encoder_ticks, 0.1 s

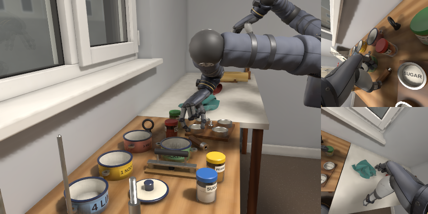R joints 119 37 -79 121 -93 98 -96, 431 -89 332, 0 0 -100, 100 0 0, 96, tips 15 -12 123, 21 106 124, 4 106 125, -13 107 122, -28 104 102. L joints 101 47 -117 119 69 -107 122, 431 303 66, -29 18 -94, -54 -84 0, 44, tips 15 -17 124, 24 -76 125, 6 -77 125, -10 -40 66, -21 -39 60. Torso joints 603. Camera -39 1083 413, 60 -75 -28, -78 -62 -3
3399,2465,1145,3428,993,3167,953,96,15,-12,123,21,106,124,4,106,125,-13,107,122,-28,104,102,3200,2586,717,3407,2833,828,3439,44,15,-17,124,24,-76,125,6,-77,125,-10,-40,66,-21,-39,60,603

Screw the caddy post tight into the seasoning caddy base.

3399,2465,1145,3430,992,3166,955,96,15,-12,123,21,106,124,4,106,125,-13,107,122,-28,104,102,3206,2567,702,3374,2877,832,3486,44,15,-17,124,24,-76,125,6,-77,125,-10,-40,66,-21,-39,60,605
